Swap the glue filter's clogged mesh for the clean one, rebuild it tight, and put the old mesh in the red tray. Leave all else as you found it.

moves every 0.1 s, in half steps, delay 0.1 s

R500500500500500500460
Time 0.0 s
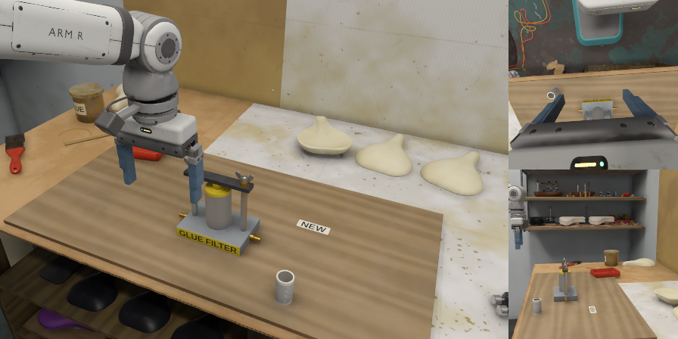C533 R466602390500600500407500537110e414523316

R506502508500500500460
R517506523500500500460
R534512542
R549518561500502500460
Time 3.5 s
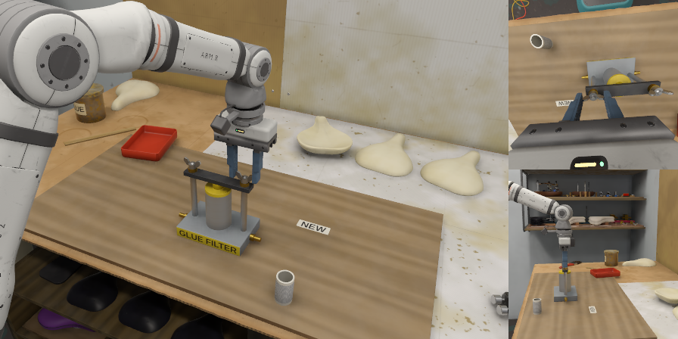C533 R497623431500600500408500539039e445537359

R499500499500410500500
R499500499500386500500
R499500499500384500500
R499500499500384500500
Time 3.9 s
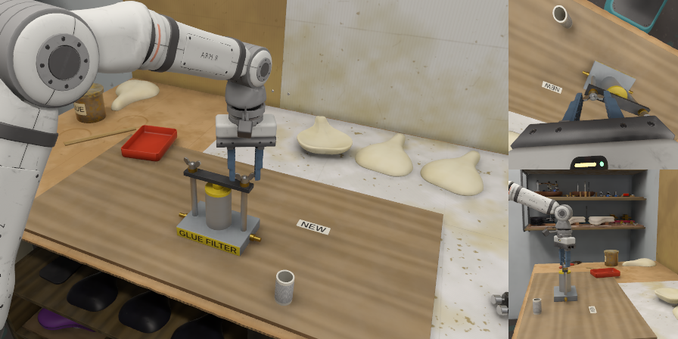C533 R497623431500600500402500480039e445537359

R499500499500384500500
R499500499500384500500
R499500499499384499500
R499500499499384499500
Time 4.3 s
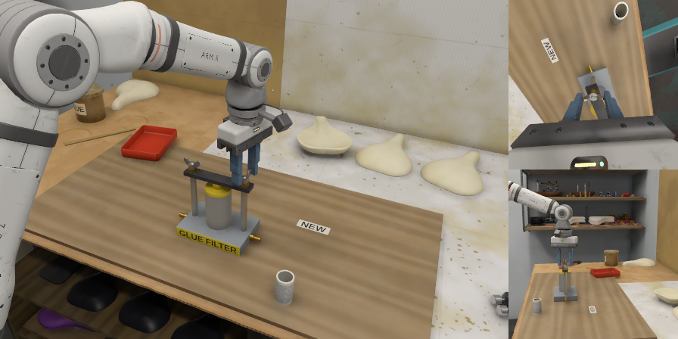C533 R497623432500600500447500415039e445537359

R499500499500390500512
R499500499500428500500
R499500499500470500500
hold
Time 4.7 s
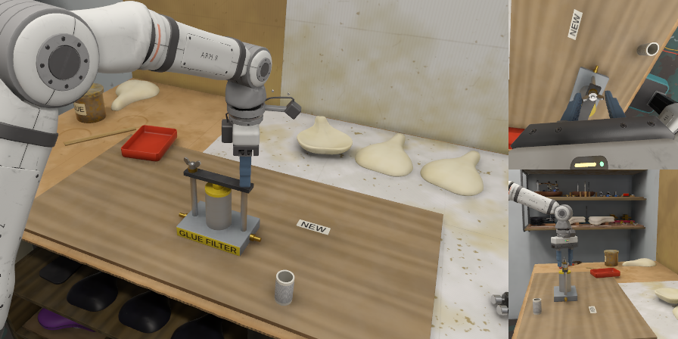C533 R497623431500600500507500400051e445537359

hold
hold
R514494503
R528490506
R532492518
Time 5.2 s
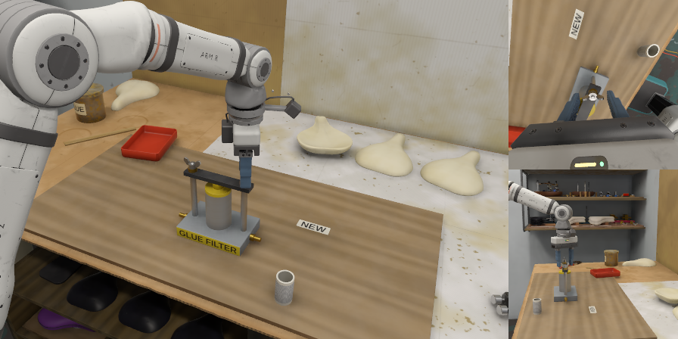C533 R498622432500600500507500400051e446538359

R524498533
R511500542
R499500544
R479498538
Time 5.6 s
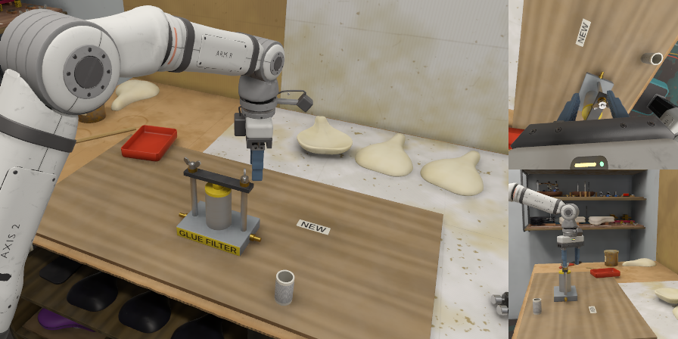C533 R503622437500600500507500400051e450542364

R460498531
R448498510
R446498489
R462498467
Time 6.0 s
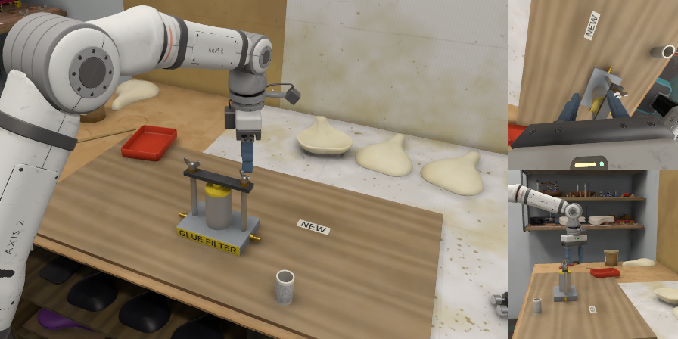C533 R497621443500600500507500400051e447542367

R487498456
R523500460
R544500473
R557500497
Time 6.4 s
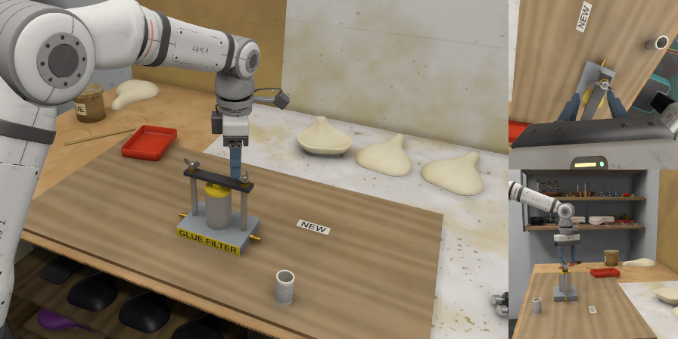C533 R494621436500600501507501400051e445538361

R552500521
R527500538
R497500545
R466498534
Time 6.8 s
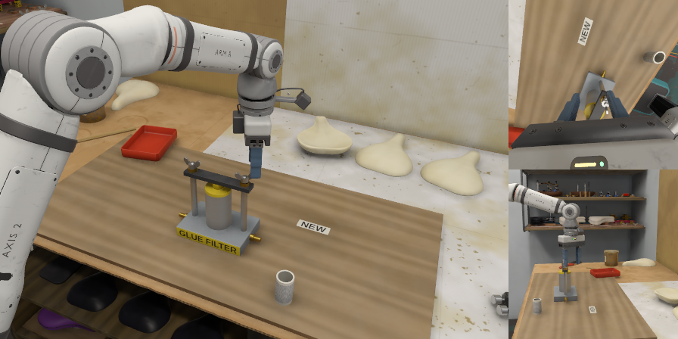C533 R502621439500600500507500400051e450542365

R448498515
R446498489
R458498469
R489498458
